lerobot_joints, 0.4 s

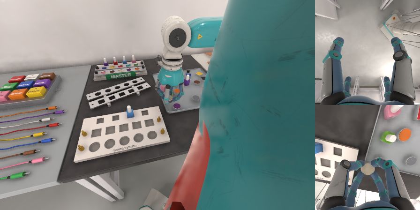R joints -10 55 -17 124 -134 88 20, 253 -391 72, 1 0 -100, -97 -24 -1, 25, tips 0 -19 122, 20 0 123, 0 20 122, -19 0 123. L joints 92 99 -61 105 -64 111 -57, 349 442 527, 0 0 -100, 0 -100 0, 126, tips 0 73 123, 73 0 123, 0 -73 123, -73 0 123. Torso joints 500. Base. Head -60 45. Camera 116 -71 377, 35 -61 -71, -87 -50 0
{"right_j1.pos": -10.2, "right_j2.pos": 55.0, "right_j3.pos": -16.8, "right_j4.pos": 124.2, "right_j5.pos": -133.9, "right_j6.pos": 88.3, "right_j7.pos": 19.9, "right_grip.pos": 20, "right_thumb_x.pos": 0.0, "right_thumb_y.pos": -18.8, "right_thumb_z.pos": 122.2, "right_index_x.pos": 20.0, "right_index_y.pos": 0.0, "right_index_z.pos": 122.5, "right_middle_x.pos": 0.0, "right_middle_y.pos": 19.9, "right_middle_z.pos": 122.4, "right_ring_x.pos": -18.8, "right_ring_y.pos": 0.0, "right_ring_z.pos": 122.6, "left_j1.pos": 92.3, "left_j2.pos": 99.0, "left_j3.pos": -60.7, "left_j4.pos": 104.7, "left_j5.pos": -64.4, "left_j6.pos": 111.4, "left_j7.pos": -57.1, "left_grip.pos": 100, "left_thumb_x.pos": 0.0, "left_thumb_y.pos": 72.7, "left_thumb_z.pos": 123.1, "left_index_x.pos": 72.8, "left_index_y.pos": 0.0, "left_index_z.pos": 123.1, "left_middle_x.pos": 0.0, "left_middle_y.pos": -72.8, "left_middle_z.pos": 123.1, "left_ring_x.pos": -72.8, "left_ring_y.pos": 0.0, "left_ring_z.pos": 123.1, "t1.pos": 500.4, "forward.pos": 0.0, "left.pos": 0.0, "turn_left.pos": 0.0, "pan.pos": -60.0, "tilt.pos": 44.9}

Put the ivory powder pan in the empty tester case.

{"right_j1.pos": 2.1, "right_j2.pos": 43.5, "right_j3.pos": -29.6, "right_j4.pos": 123.7, "right_j5.pos": -142.2, "right_j6.pos": 97.4, "right_j7.pos": 30.1, "right_grip.pos": 9, "right_thumb_x.pos": 0.0, "right_thumb_y.pos": 1.0, "right_thumb_z.pos": 110.4, "right_index_x.pos": -10.2, "right_index_y.pos": 0.0, "right_index_z.pos": 103.3, "right_middle_x.pos": 0.0, "right_middle_y.pos": -9.6, "right_middle_z.pos": 104.0, "right_ring_x.pos": 10.5, "right_ring_y.pos": 0.0, "right_ring_z.pos": 103.4, "left_j1.pos": 92.4, "left_j2.pos": 98.8, "left_j3.pos": -60.6, "left_j4.pos": 104.6, "left_j5.pos": -64.4, "left_j6.pos": 111.6, "left_j7.pos": -57.1, "left_grip.pos": 100, "left_thumb_x.pos": 0.0, "left_thumb_y.pos": 72.7, "left_thumb_z.pos": 123.1, "left_index_x.pos": 72.8, "left_index_y.pos": 0.0, "left_index_z.pos": 123.1, "left_middle_x.pos": 0.0, "left_middle_y.pos": -72.8, "left_middle_z.pos": 123.1, "left_ring_x.pos": -72.8, "left_ring_y.pos": 0.0, "left_ring_z.pos": 123.1, "t1.pos": 499.4, "forward.pos": 0.0, "left.pos": 0.0, "turn_left.pos": 0.0, "pan.pos": -60.0, "tilt.pos": 44.9}
